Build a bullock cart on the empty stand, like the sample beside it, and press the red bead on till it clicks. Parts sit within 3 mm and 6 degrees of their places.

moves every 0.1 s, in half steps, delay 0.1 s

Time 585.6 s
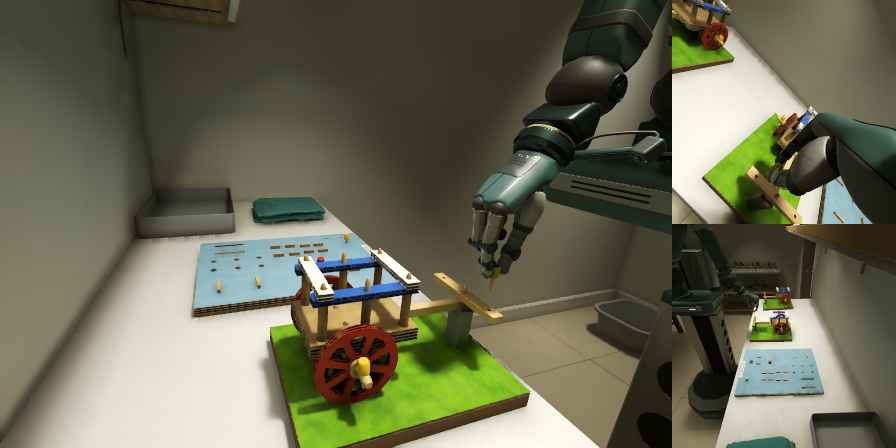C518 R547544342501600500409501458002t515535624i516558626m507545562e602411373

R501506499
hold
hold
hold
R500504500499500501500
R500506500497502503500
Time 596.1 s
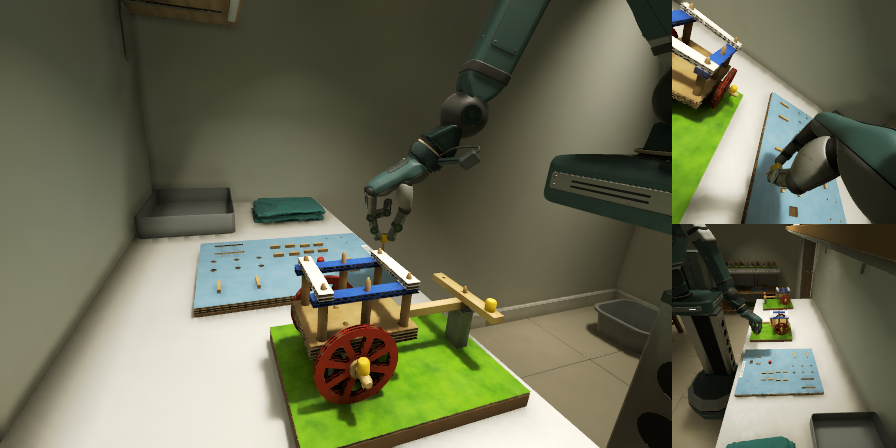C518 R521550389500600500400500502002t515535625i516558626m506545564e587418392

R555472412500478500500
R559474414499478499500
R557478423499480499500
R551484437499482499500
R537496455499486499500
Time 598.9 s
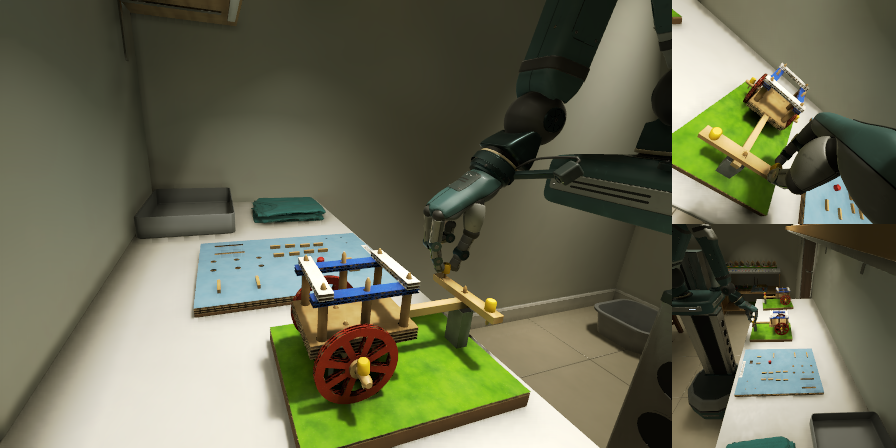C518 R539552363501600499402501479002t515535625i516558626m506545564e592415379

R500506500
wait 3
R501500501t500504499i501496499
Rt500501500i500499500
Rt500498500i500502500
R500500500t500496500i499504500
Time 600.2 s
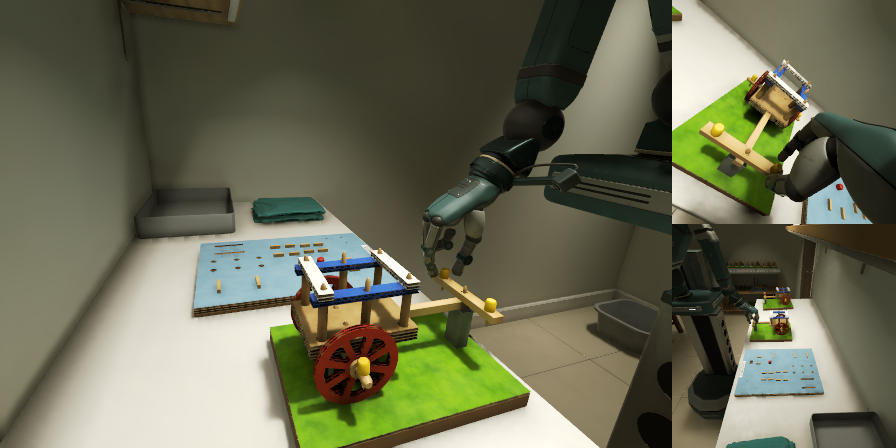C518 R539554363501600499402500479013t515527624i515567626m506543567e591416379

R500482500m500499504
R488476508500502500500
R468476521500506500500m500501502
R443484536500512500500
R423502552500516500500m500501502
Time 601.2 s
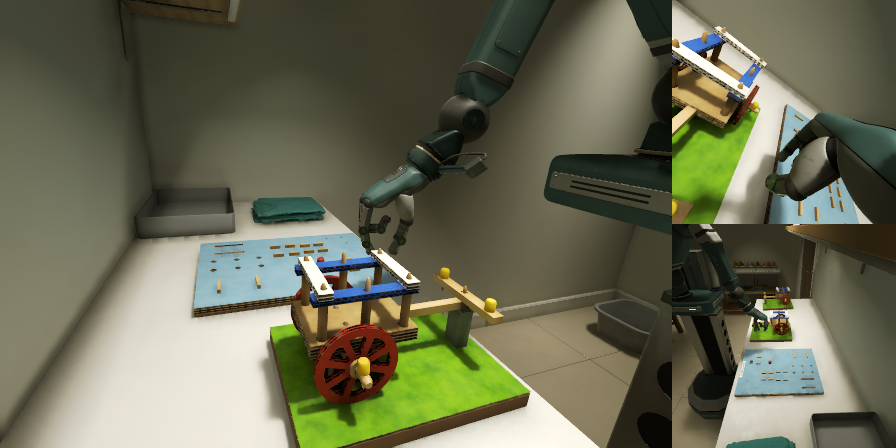C518 R515553381501600499400501497011t515528624i515566625m507543574e583422388

R432526592501518501500
R436526593501518501500
R439526596501518501500
R449526590501516501500
R462526578501512501500
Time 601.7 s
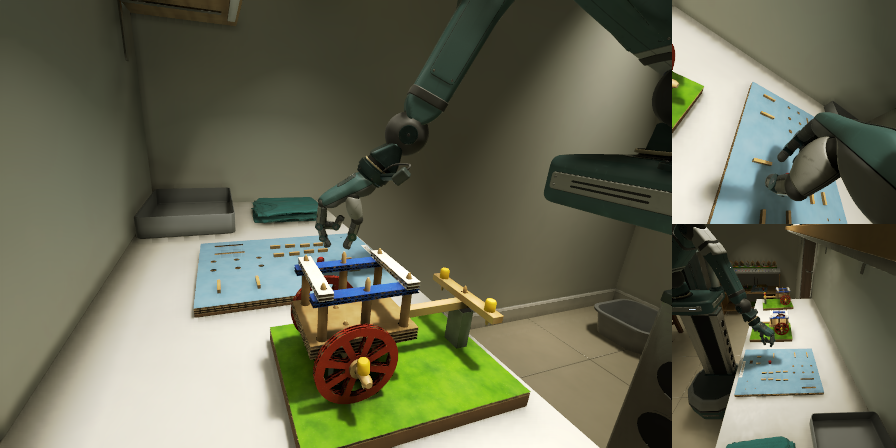C518 R496561407501600499401501515012t515528624i515566625m507544574e571435401

R475524555501508501500
R487524531
R495520515500502500500
R500514506
hold
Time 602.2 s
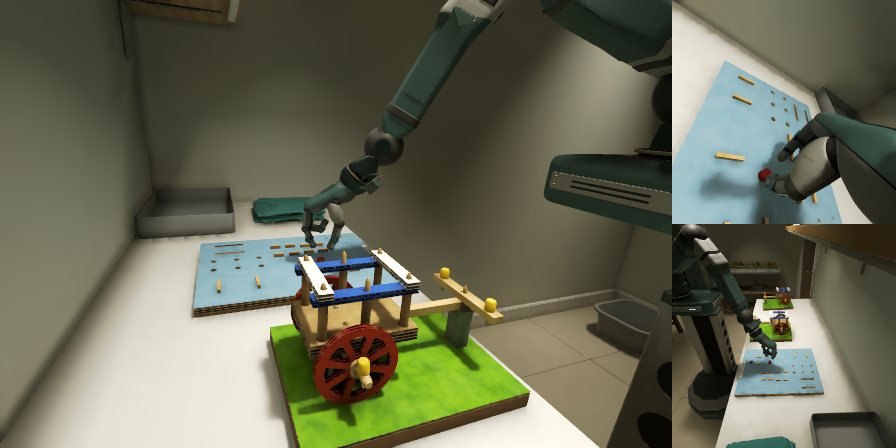C518 R491566416500600500402500520012t515528624i515566625m507544574e568441404

hold
hold
R500510500
R500522503
R500528503
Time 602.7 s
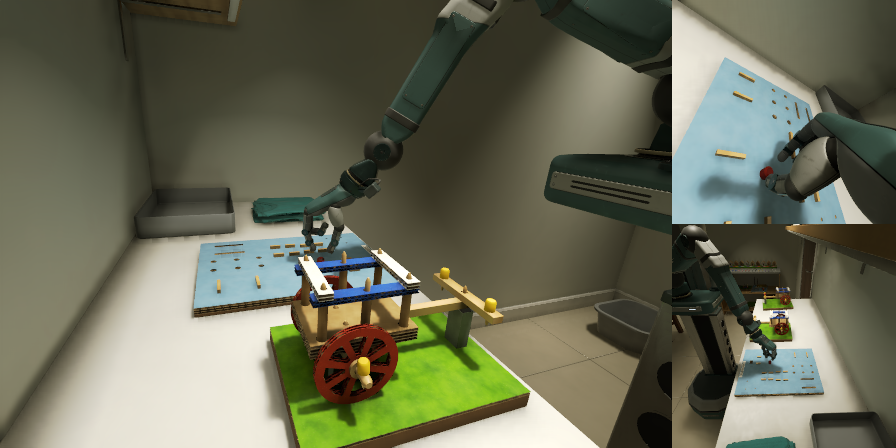C518 R491569417500600500402500520012t515528624i515566625m507544574e567443405

R500526500
R501520499
R501514499
R500508500
R500506500
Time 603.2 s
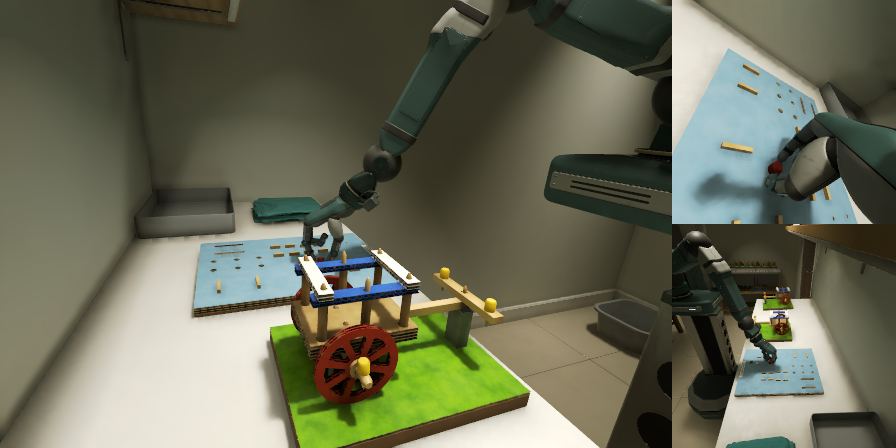C518 R491574417500600500402500520012t515528624i515566625m507544574e565446405

hold
hold
hold
Rt500504500i500495500
hold
Rt500504500i500495500
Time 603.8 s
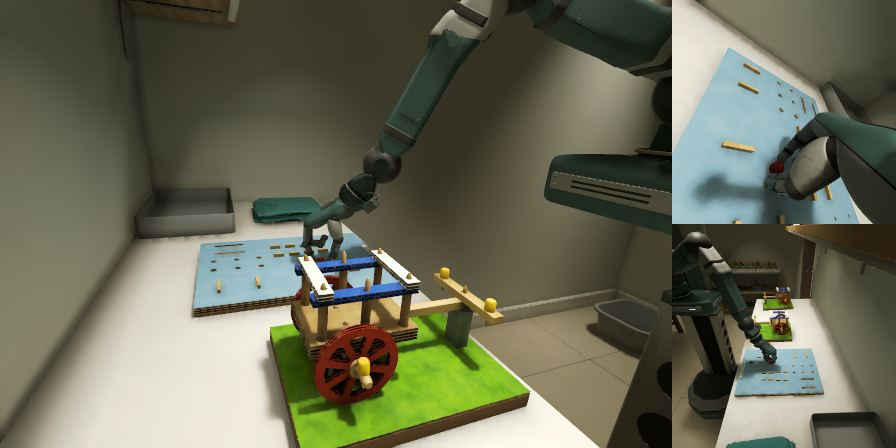C518 R491575417500600500402500520007t515531624i515562626m507544574e564447405

Rt500504500i501494500
Rt500504500i501494500
Rt500502499i500496499
Rt501506498i501493497m500500497
Rt501507498
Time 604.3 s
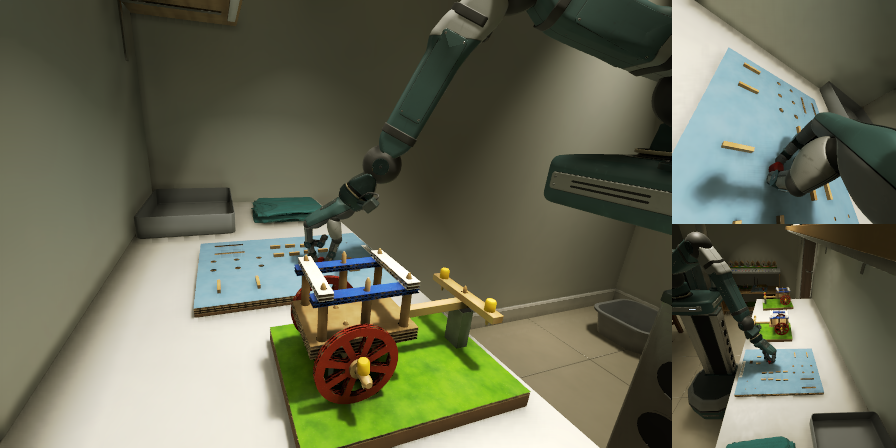C518 R491575417500600500402500520005t515532624i516559626m507544573e564447405

R500498500t501510498i501492498m500500497
R500494500m500500497
R500488500m500500497
R500480500t500508498i501491497m500500497
R505470490500498500500
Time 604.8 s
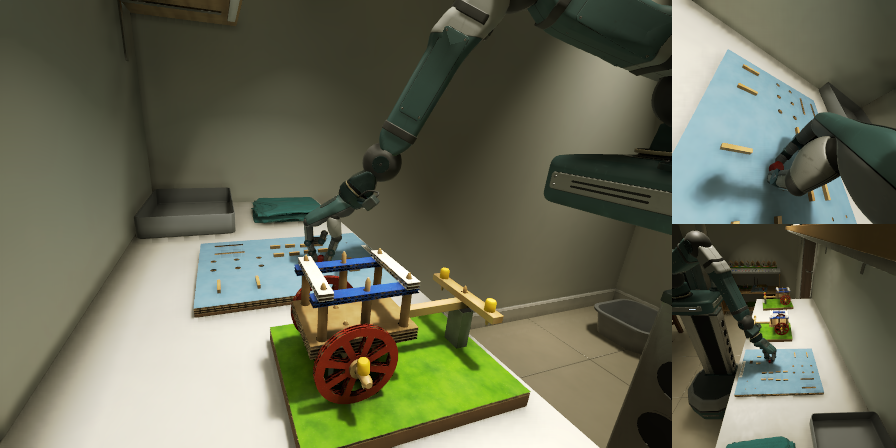C518 R491572417500600500402500520003t515533625i516559626m507544569e565445405

R511462476500496500500m500500497
R519456456500492500500
R530458432500488500500m500500497
R538464417500484500500
R544470411500484500500m500501497
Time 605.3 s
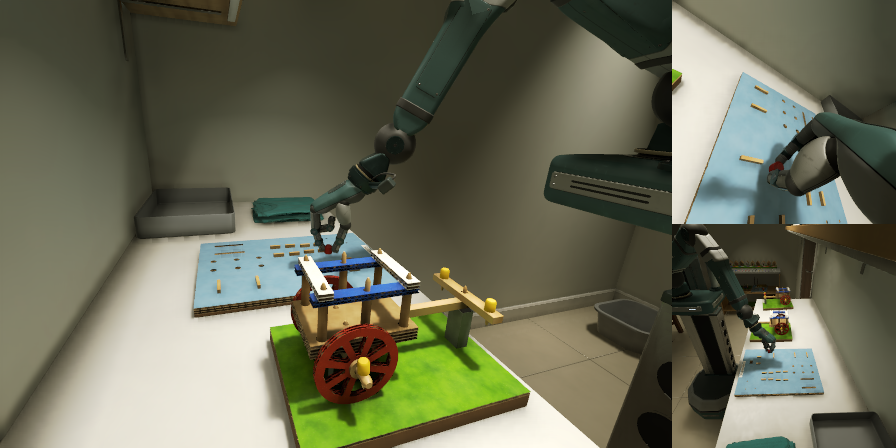C518 R497562403500600500401500512004t515533625i516559626m507544565e571434398

R547474412500484500500
R551474413499482499500
R554474413499482499500
R558476415499482499500
R562476419499482499500
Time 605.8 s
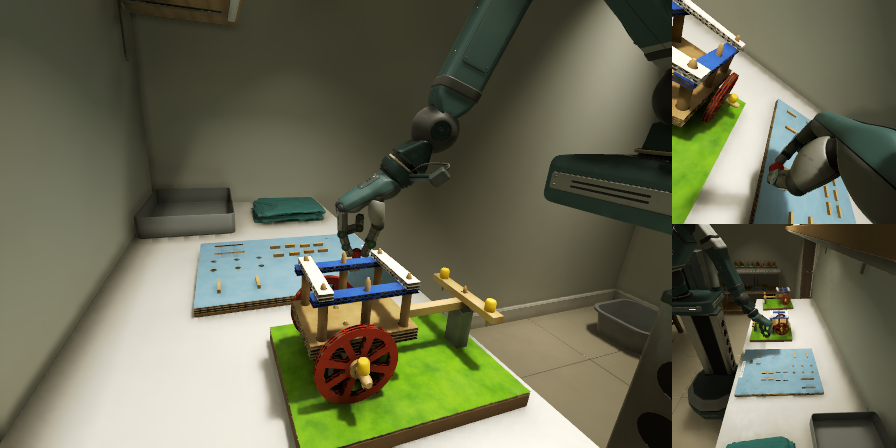C518 R510555382500600500400500496004t515533625i516559626m507545563e580425388

R564474422500482500500
R567474425500482500500
R571474427499482499500
R575474431499482499500
R579474436500480500500
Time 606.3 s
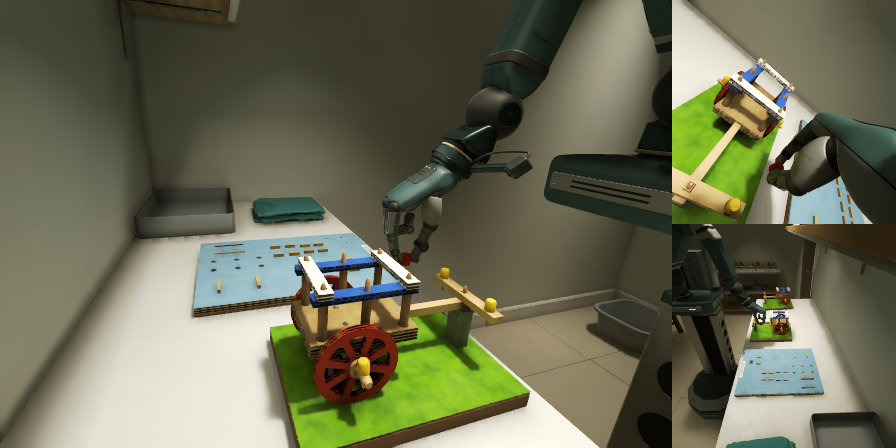C518 R528549363500600500402500480004t515533625i516559626m507545563e591416380

R573478444500482500500
R563484453499484499500
R547496465499488499500
R528510480
R513516491
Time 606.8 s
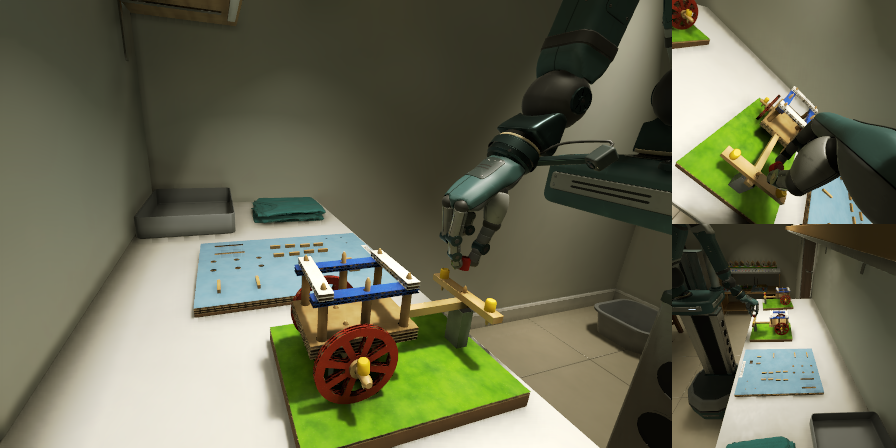C518 R542546354499600500405500468004t515533625i516559626m507545563e600411377

R503514494
R500508497
hold
hold
hold
R499502499502498496500
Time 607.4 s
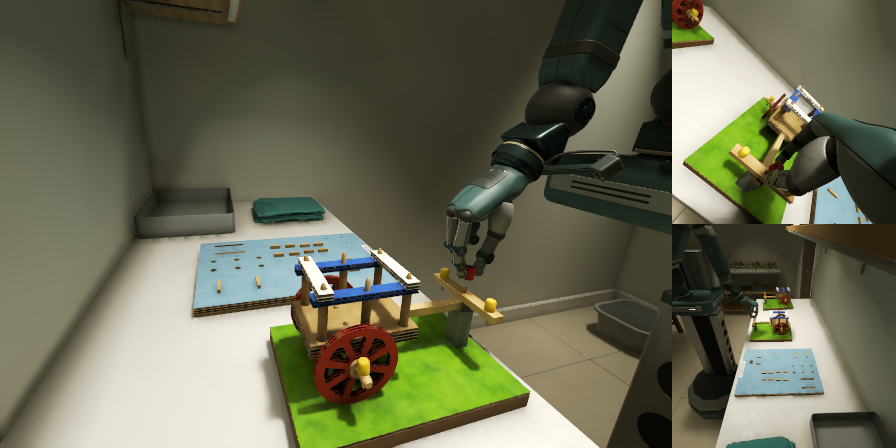C518 R543548353500600500405500468004t515533625i516559626m507545563e597413376

R497506497503498492500
R497510497
R500514500
R500514500
R500514500
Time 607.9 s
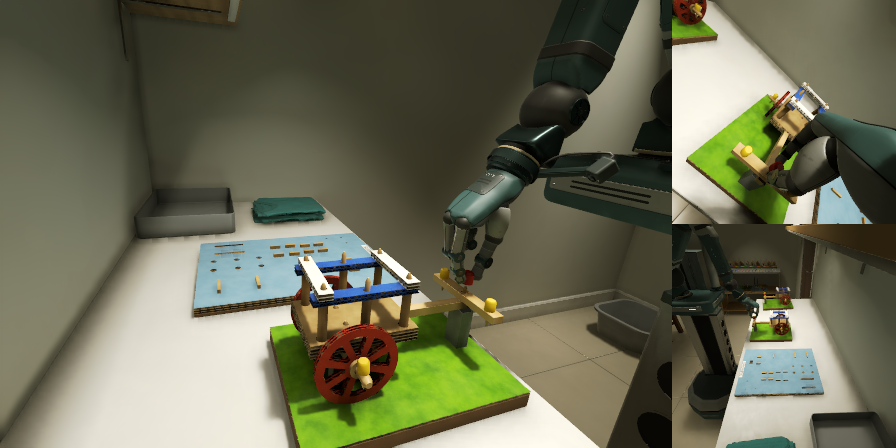C518 R543551352504600501406504467004t515533625i516559626m507545563e595414375

R500510500
hold
hold
hold
hold
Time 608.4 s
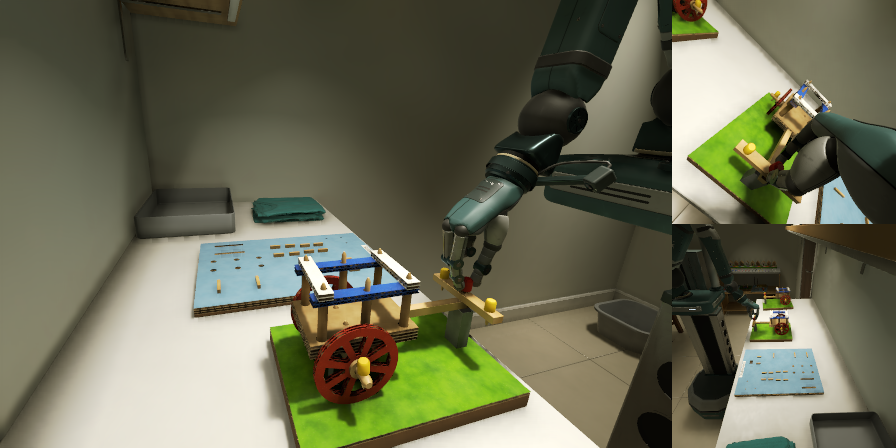C518 R543552352503600501406504467004t515533625i516559626m507545563e594415374

R500502503
R500504503
R500506500
hold
R500500500500500500500
Rt501508497i501492497
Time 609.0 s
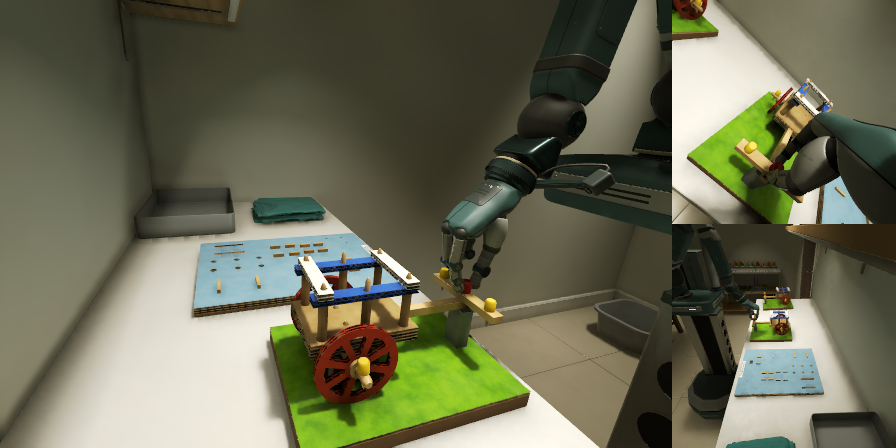C518 R543553353504600501406504467004t515533625i516559626m507545563e593416374

hold
Rt501506498i501494498
Rt500502500i500498500
Rt500499500i500501500
Rt500497500i500503500
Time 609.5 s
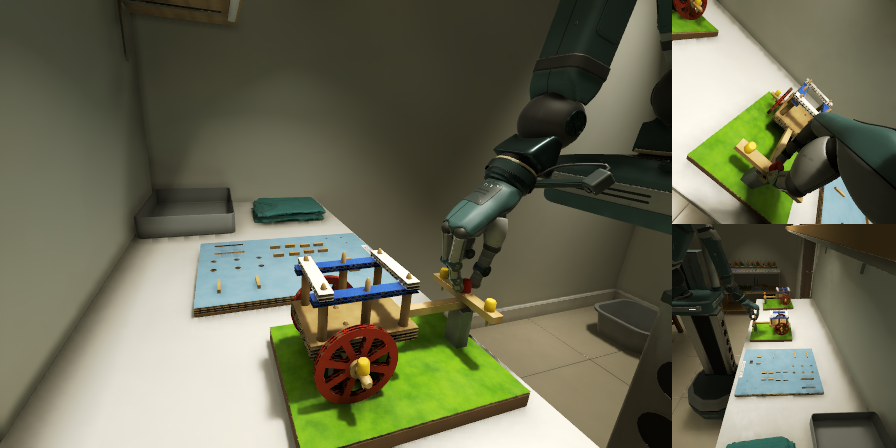C518 R543553353504600501406504467005t515532624i516560626m507545563e593416374

Rt500495500i500505500
Rt500495500i499506500m500499505
Rt500498500i499504500m500499504
Rm499499507
Rt500501500
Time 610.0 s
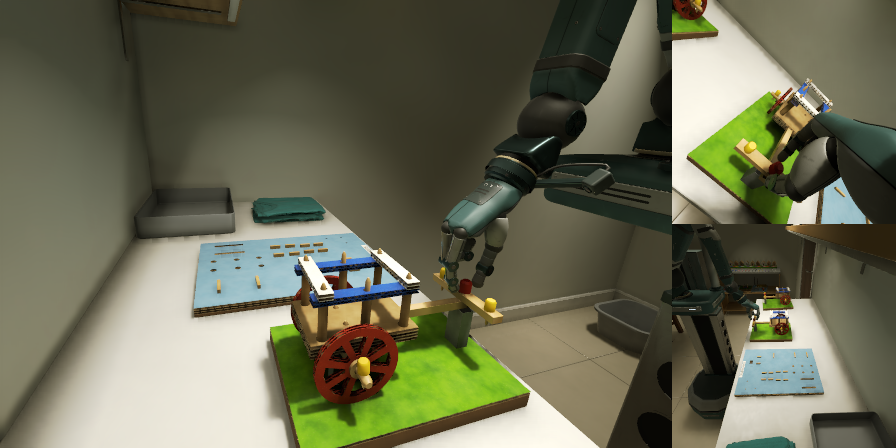C518 R543553353504600501406504467013t515527624i515566626m507544567e593416374

R500496500i500499500m500501504
R500492500499500501500m500501503
R501486501498500504500m500500502
R501482501m500500502
R500482500500500503500m500500502
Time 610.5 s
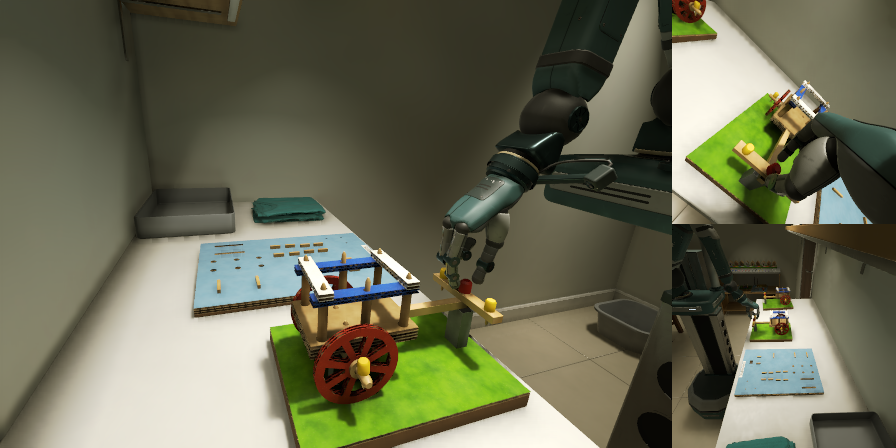C518 R543551353502600501406502467012t515528624i515566626m506544572e594415375

R500486500499500501500m500500502
R500490500499500501500
R500492500
R500496500499500501500
hold
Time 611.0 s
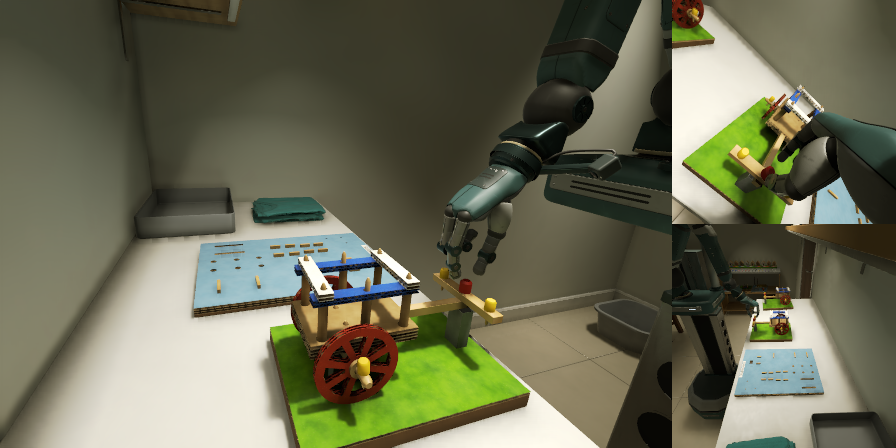C518 R542548353500600500406500467012t515528624i515565626m506544574e597413376

R500500500500500500500
hold
Rt500505500i501493500
hold
Rt500505500i501493500
Rt500505500i501493500
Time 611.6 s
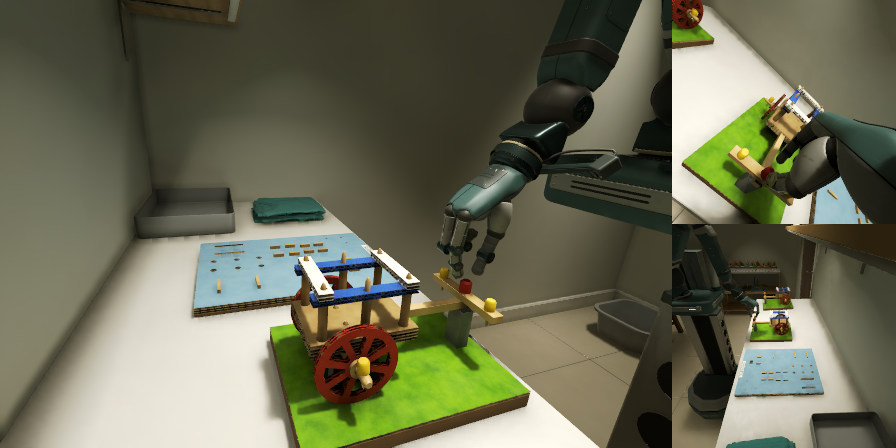C518 R542548353500600500405500467005t515532624i516560626m506544574e597413376

Rt500504500i501493500
Rt500505500i501493499
Rt500505500
R501504501t500505500
R501508501t500505500
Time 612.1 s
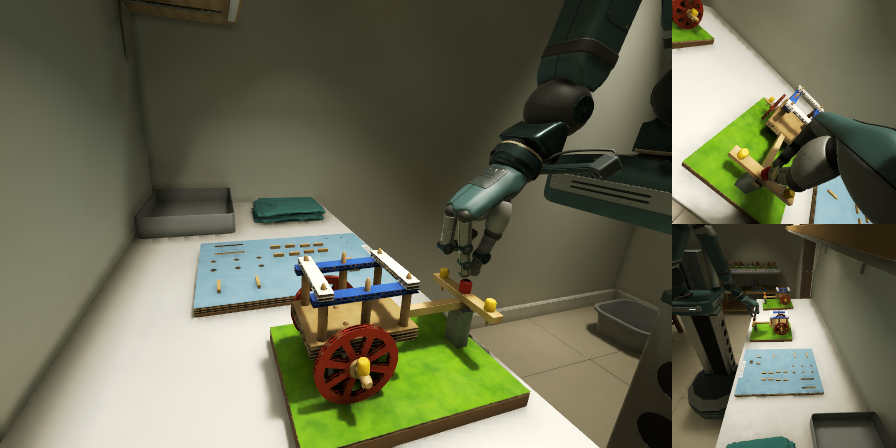C518 R542548353500600500405500467000t515538625i517551626m506544574e597413376

R500510500t500504499i500496499
R499508499t500505498i500495498m500500497
R500508500i501494498
R501508501t501506498m500500497
R501510501t501506499i501498500m500500499
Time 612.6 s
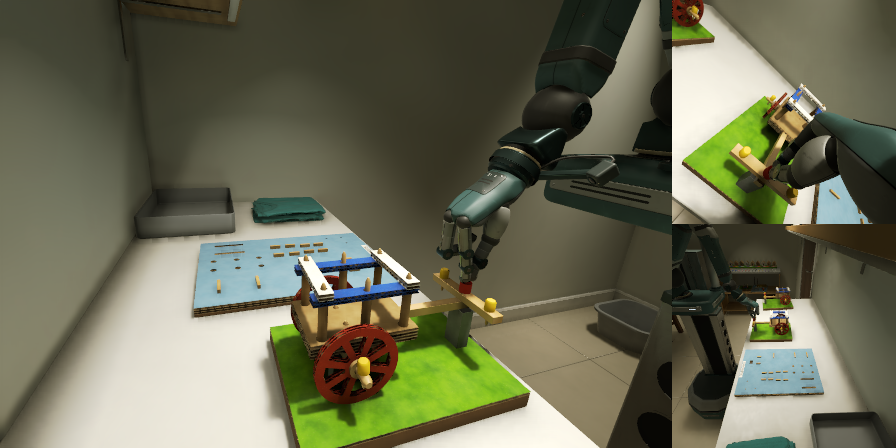C518 R542550353500600500405500467000t515539625i517549625m506544572e595414375

R501512501t501508498i501496499
R501514501t501513496i501491496m500500499
R500516500t502518493i502483493m500500497
R500520500
R500522500t502514495i503484493m500500497
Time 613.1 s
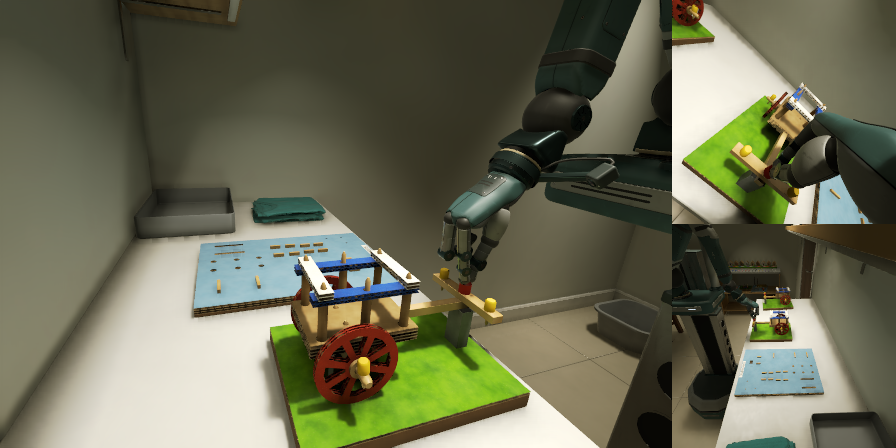C518 R542550353500600500405500467000t515541624i517551625m506544570e595415375

R500524500t501509497i499490496m500500497
Rt502508498i501492497m500500499
R500526503
Rm500500502
R501526501i501492497
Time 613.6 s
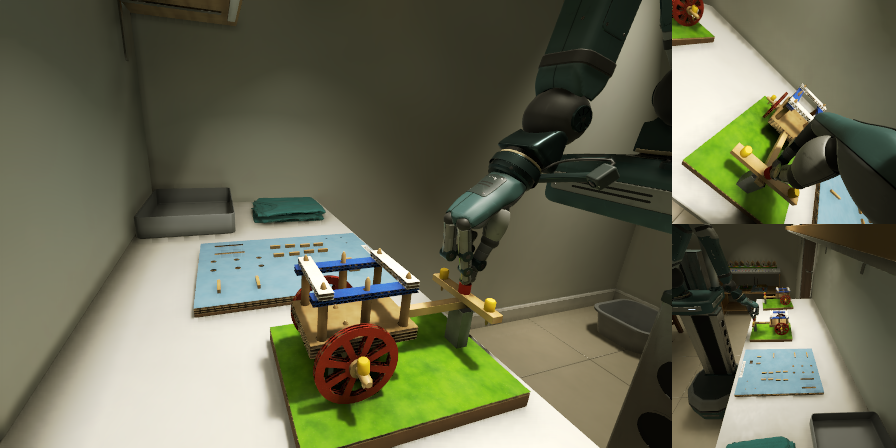C518 R542551353500600500405499467000t514540625i518550625m506544568e594415375

hold
R501522501
R501508501t501501499i499499499m500500502
R501492501t501488500i498514501m500500504
R501474501t501481500i498518500m500500505
R503454503t501481500i499522500m500500504
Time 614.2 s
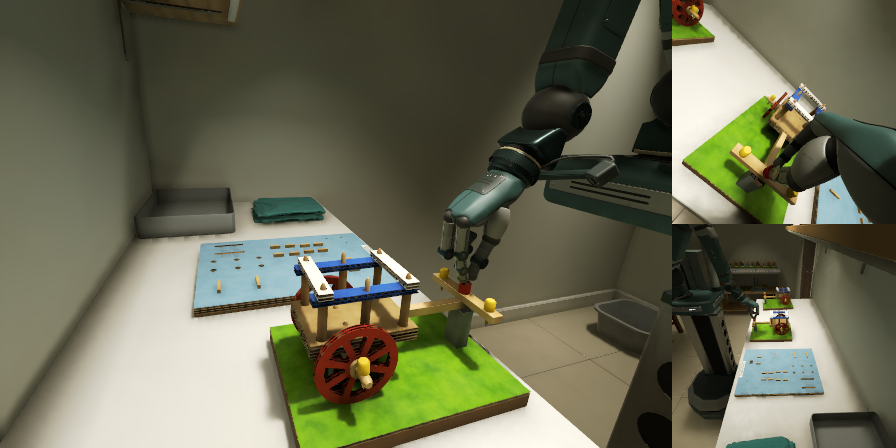C518 R542549353500600500405500467000t515535624i516556626m506544571e596414375

R501434513500504500500i499514500
R497424524500506500500
R497430532500508500500
R498444534500510500500
R500460530501508499500
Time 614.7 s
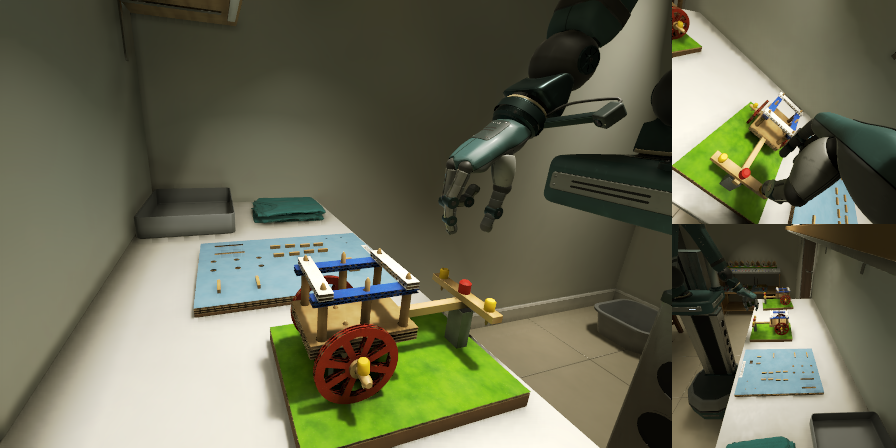C518 R542531359500600500404500473025t515519624i515574626m506544574e615405383

R499472523501506499500
R499484514
hold
hold
hold
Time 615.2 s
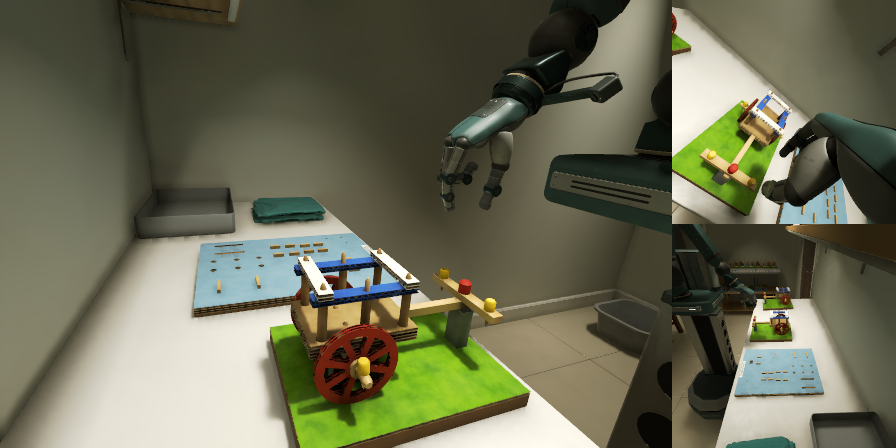C518 R542527362501600500403501475025t515519624i515574626m506544574e619403385

hold
hold
hold
hold
hold
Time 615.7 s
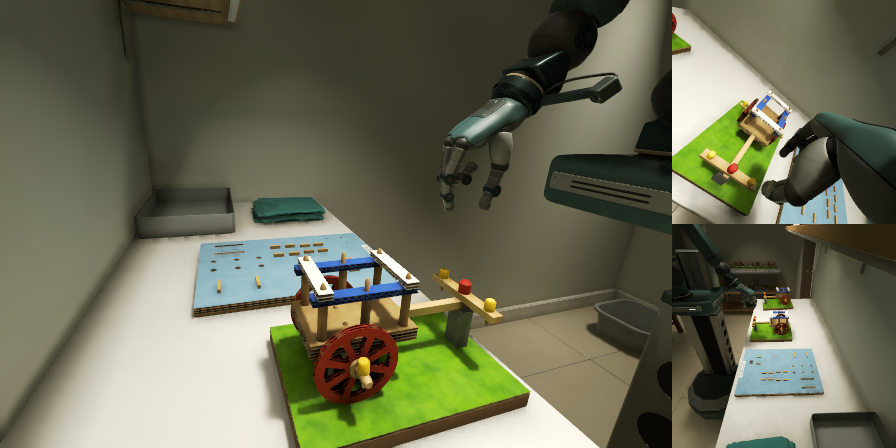C518 R542527362501600500403501475025t515519624i515574626m506544574e619403385

hold
hold
hold
hold
hold
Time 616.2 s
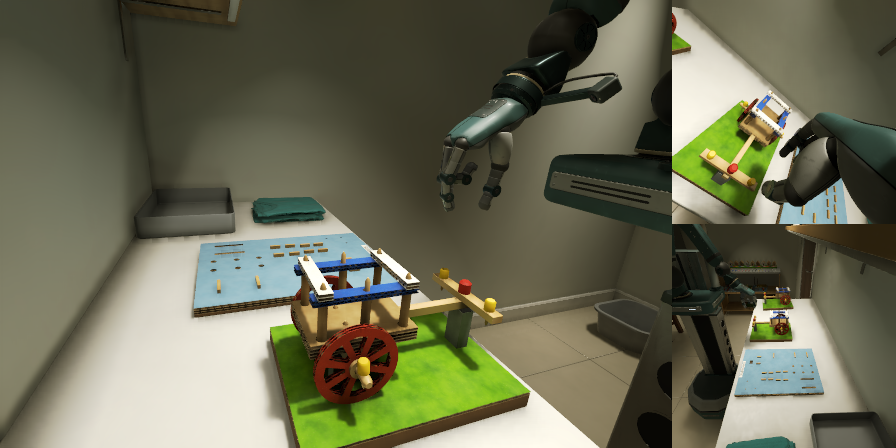C518 R542527362501600500403501475025t515519624i515574626m506544574e619403385

done
